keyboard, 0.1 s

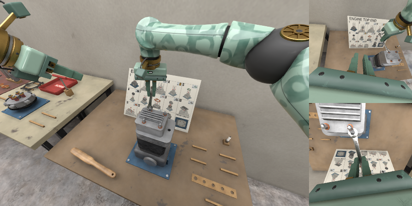R -13 284 385, 0 100 3, -100 0 8, 10. L -235 164 312, 40 70 58, 82 0 -57, 15. Base. Head 0 41. Camera 569, 0 66 75, 100 0 0

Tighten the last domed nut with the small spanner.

R> x10
